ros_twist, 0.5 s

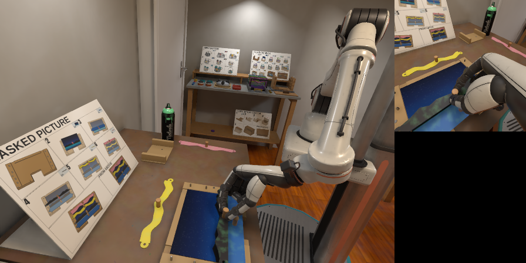R 294 580 64, 29 41 -87, 81 -59 -1, 0, tips 29 54 177, 31 83 176, 8 51 102, -13 47 96, -28 48 88. Base. Camera 219 1039 519, 35 -83 -43, -90 -42 7

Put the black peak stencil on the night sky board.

twist: {linear: {x: 0.003, y: 0.001, z: -0.002}, angular: {x: 0.00, y: 0.00, z: 0.00}}
gripper: {position: 0.000}
thumb: {thumb_x: 0.000, thumb_y: 0.000, thumb_z: 0.000}
index: {index_x: 0.000, index_y: 0.000, index_z: 0.000}
middle: {middle_x: 0.000, middle_y: 0.000, middle_z: 0.000}
ring: {ring_x: 0.000, ring_y: 0.000, ring_z: 0.000}
little: {little_x: 0.000, little_y: 0.000, little_z: 0.000}
cmd_vel: {linear: {x: 0.000, y: 0.000}, angular: {z: 0.000}}
